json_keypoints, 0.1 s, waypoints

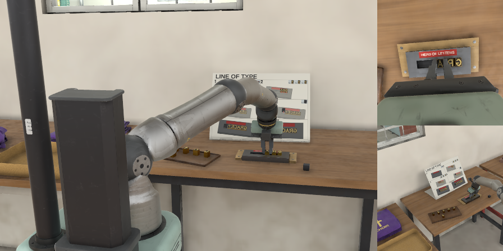R 788 -256 36, 34 0 -94, 0 -100 0, 15. Base. Camera -883 -385 608, 93 24 -27, 24 -97 -3
{"arm": {"points": [747.0, -256.0, 148.8, 788.2, -238.5, 36.1, 788.3, -273.5, 36.1]}, "base": [0.0, 0.0, 0.000]}

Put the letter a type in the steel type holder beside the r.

{"arm": {"points": [747.1, -255.3, 146.8, 788.4, -233.5, 34.0, 788.1, -278.5, 34.2]}, "base": [1.0, 0.0, 0.000]}
